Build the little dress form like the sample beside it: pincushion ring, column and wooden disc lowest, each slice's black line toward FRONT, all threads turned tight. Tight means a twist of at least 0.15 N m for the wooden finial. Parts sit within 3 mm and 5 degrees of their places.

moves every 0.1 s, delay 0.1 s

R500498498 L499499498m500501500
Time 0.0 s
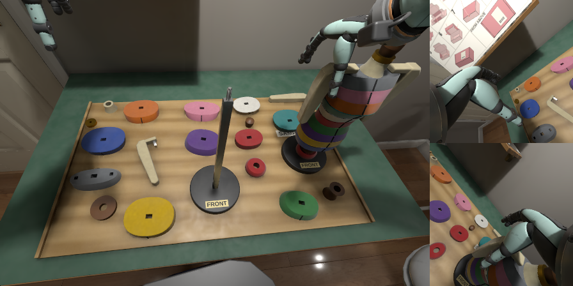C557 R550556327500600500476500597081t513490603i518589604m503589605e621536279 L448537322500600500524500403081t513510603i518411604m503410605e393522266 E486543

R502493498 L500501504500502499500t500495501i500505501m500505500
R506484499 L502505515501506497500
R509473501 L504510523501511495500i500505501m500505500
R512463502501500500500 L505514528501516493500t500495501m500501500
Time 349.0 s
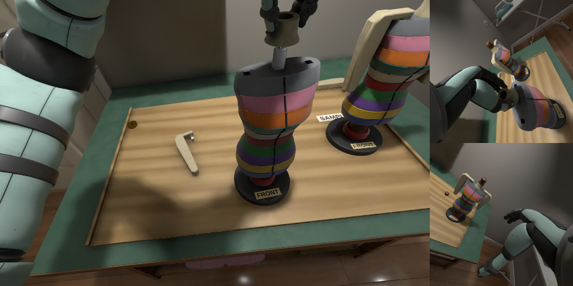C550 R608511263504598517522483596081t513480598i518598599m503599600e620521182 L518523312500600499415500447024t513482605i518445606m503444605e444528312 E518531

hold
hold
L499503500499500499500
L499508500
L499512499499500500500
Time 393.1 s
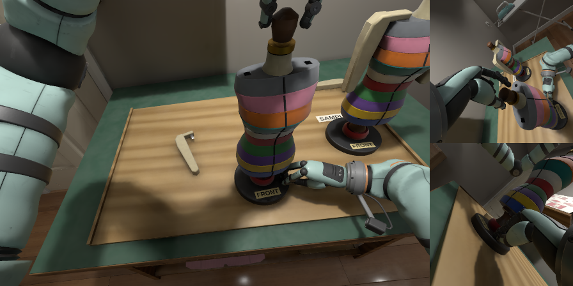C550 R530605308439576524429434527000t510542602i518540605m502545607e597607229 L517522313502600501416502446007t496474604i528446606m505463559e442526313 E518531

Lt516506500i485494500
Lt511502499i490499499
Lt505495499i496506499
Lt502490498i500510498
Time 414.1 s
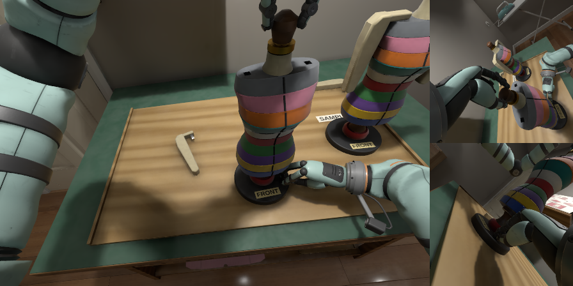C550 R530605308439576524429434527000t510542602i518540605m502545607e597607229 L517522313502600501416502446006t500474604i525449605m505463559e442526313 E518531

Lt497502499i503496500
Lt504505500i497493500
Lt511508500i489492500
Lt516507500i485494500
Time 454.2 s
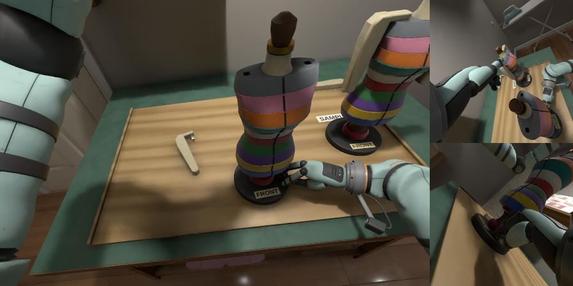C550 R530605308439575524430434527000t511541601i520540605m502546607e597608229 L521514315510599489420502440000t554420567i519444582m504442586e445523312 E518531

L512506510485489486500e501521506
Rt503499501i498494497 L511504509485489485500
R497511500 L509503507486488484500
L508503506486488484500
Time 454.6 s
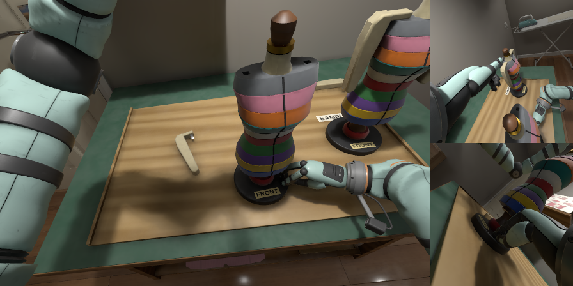C550 R530605308439575524429434527000t511542601i519540605m502546607e597607228 L527516317533590471432501427000t554419567i519446581m504444585e445531313 E518531

L507501505487488483500
R497511501499500498500 L506500504488488482500
L505498504489488482500
L505497503489489482500e498526501
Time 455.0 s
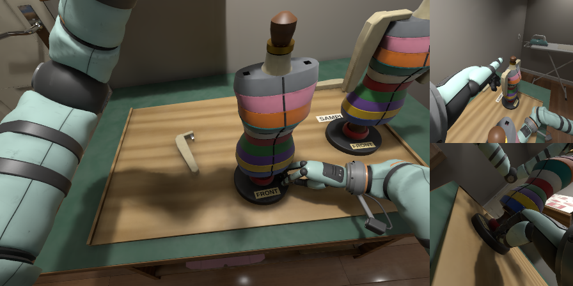C550 R530605308439576524429434527000t510542601i519541605m502546607e597607229 L531516319560571463447501415000t554419567i519446581m504444585e442541315 E518531

L504496501490489481500e500527501
L502494500491488481500e499525500
L501492499492488480500
L499489497493488480500
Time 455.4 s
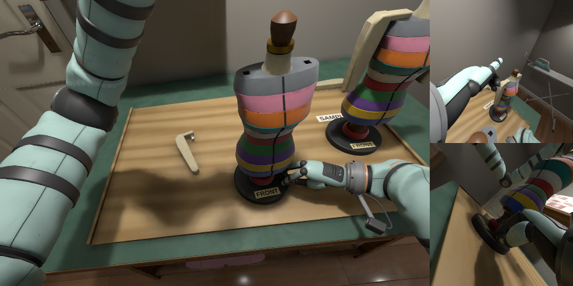C550 R530605308439576524429434527000t511542601i519541605m502546607e597607229 L534513320583545467463500407000t554419567i519446581m504444585e441551316 E518531

L496489494494488480500
L494490491495489481500
L491495489497490484500
L486504487498492487500
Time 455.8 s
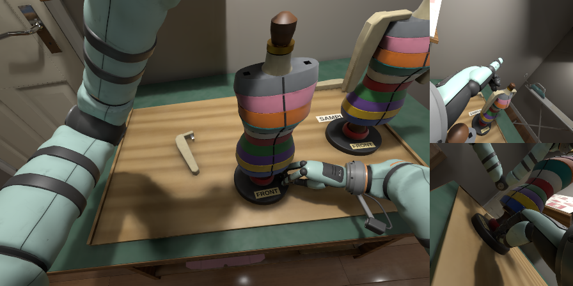C550 R530605308439576524429435527000t511542601i519541605m502546607e597607229 L533508317597515481481500402000t554419567i519446581m504444585e441559315 E518531

L485510488498495491500
L489512491499498495500
L494509495500499498500
L497504499
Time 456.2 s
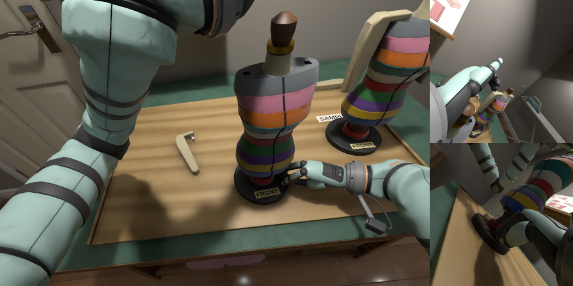C550 R530605308439576524429435527000t511542601i519541605m502546607e597607229 L528510312599500489489500401000t554419567i519446581m504444585e439567313 E518531

L499501501
hold
hold
hold
L499508501
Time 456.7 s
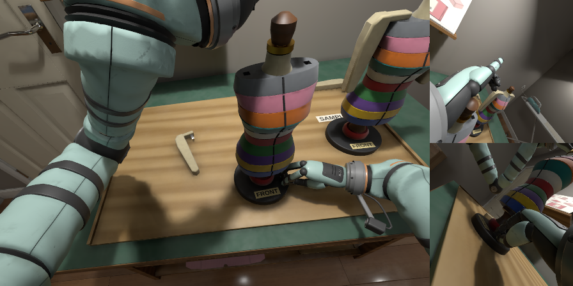C550 R530605308439576524429435527000t511542601i519541605m502546607e597607229 L527512312599500490490500401000t554419567i519446581m504444585e439569313 E518531

L499517501
L499521501
L499521501
L500518501499500500500
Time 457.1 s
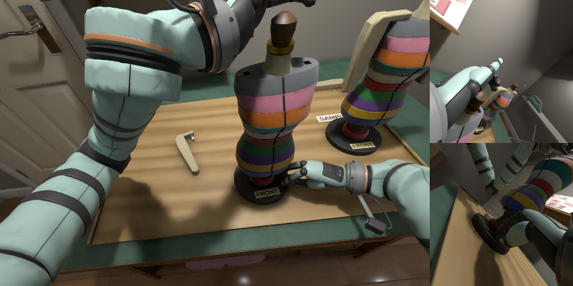C550 R530605308439576524429435527000t511542601i519541605m502546607e597607229 L527519312599500490490500401000t554419567i519446581m504444585e437574311 E518531

L500514500
R498512500 L502508497
L503502495
L502500497
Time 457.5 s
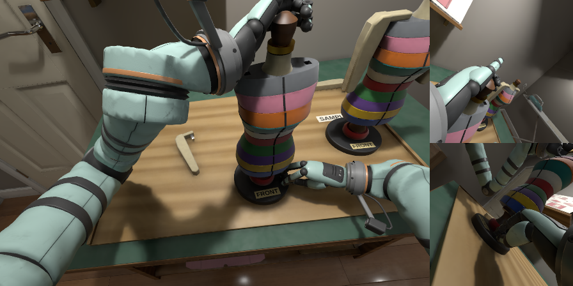C550 R530605308439576524429434527000t511542601i519541605m502546607e597607229 L528524311599500490490500401000t554419567i519446581m504444585e437580309 E518531

hold
hold
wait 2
L501499500
hold
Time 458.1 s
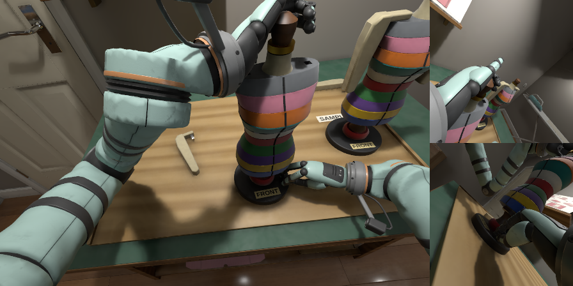C550 R530605308439575524429434527000t511542601i519541605m502546607e597607229 L528524310599500490490500401000t554419567i519446581m504444585e437580309 E518531

hold
Li500504495m500505495
Li500506492m500507491
Li500506492m500507491
Li500505491m500505491
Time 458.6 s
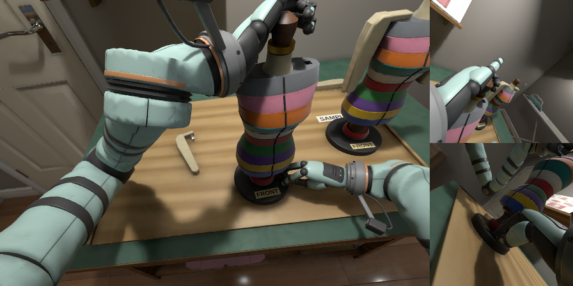C550 R530605308439575524429434527000t511542601i519541605m502546607e597607228 L529524310599500489489499401000t554419567i519449576m504448580e438580309 E518531

Li500505491m500506490
Li500500501m500506490
Lm500505490
Li500500499m500500499
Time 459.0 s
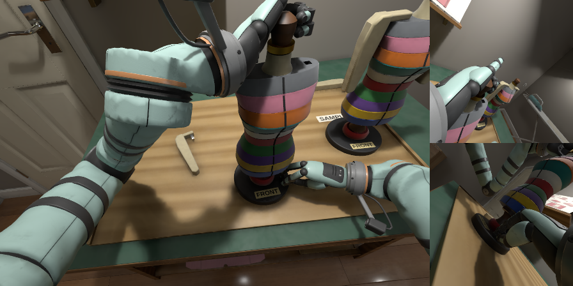C550 R530605308439575524429434526000t511542601i519541605m502546607e597607228 L529524310599500489489499401000t554419567i519454569m504455569e438580309 E518531

Li500501498m500501498
Lt499500500i500502497m500501497
Li500502496
Li500502495m500501495
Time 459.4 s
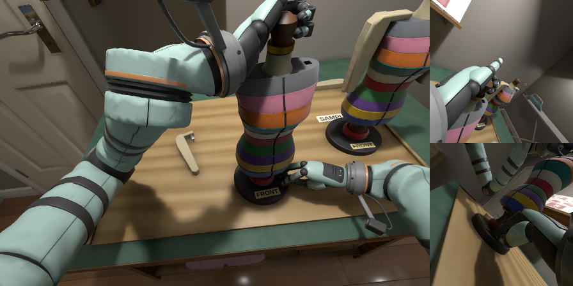C550 R530605308439575524429434526000t511542601i519541605m502546607e597607228 L529524310599500489489499401000t554419567i519454570m504456568e438580309 E518531

Lt498499500i500502495m500501495
Lt497499500i500502495m500502494
Li500502495
Li500502495
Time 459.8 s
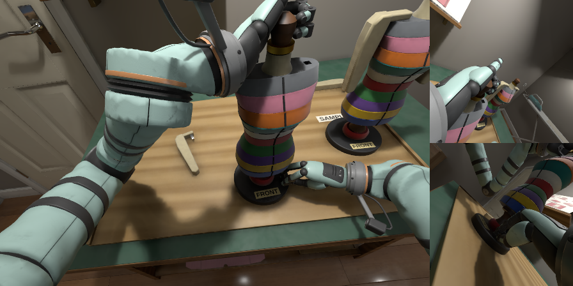C550 R530605308439575524429434526000t511542601i519541605m502546607e597607228 L529524310599500489489499401000t552418567i519456568m504458567e438580309 E518531

Lt498499499i500502495m500501494
Lt497499499i500502495m500501494
Lt497499499i500502495m500501494
Lt497499499m500501494
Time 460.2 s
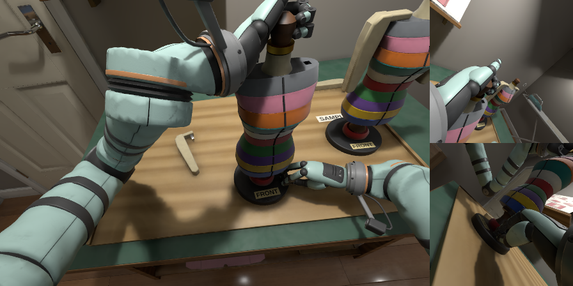C550 R530605308439575524429434526000t511542601i519541605m502546607e597607228 L529524310599500489489499401000t549417566i519458567m504459566e438580309 E518531

Li500502494m500501494
Lm500501494
hold
Lm500501494
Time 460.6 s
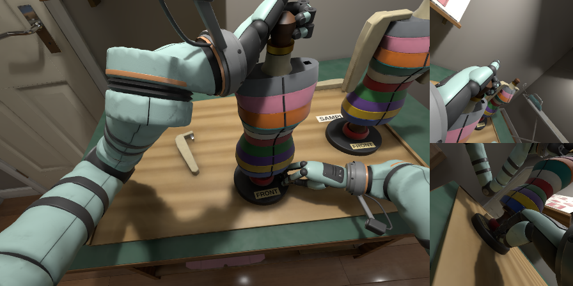C550 R530605308439575524429434526000t511542601i519541605m502546607e597607228 L529524310599500489489499401000t546416565i518459566m504460565e438580309 E518531

Li500502494
hold
Lm500501494
R498511501 Li500501494
